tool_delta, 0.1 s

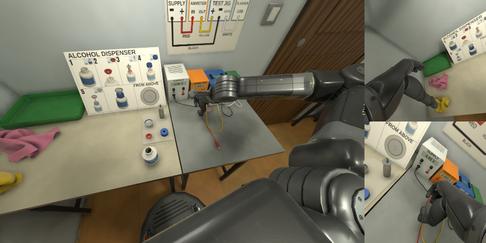R 85 424 403, -10 99 -3, -23 1 97, 15, tips 18 25 106, 17 68 108, 7 43 74, -10 40 66, -21 39 59. L -525 36 164, 0 100 0, 40 0 -92, 96, tips 15 12 123, 21 -106 124, 4 -106 125, -13 -107 122, -28 -104 102. Base. Head -24 48. Camera 516, 2 79 62, 100 -3 0

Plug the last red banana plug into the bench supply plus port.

R487480501504500466501t500500500i500500500m500500500r500500500l500500500 L500500500 B500500500
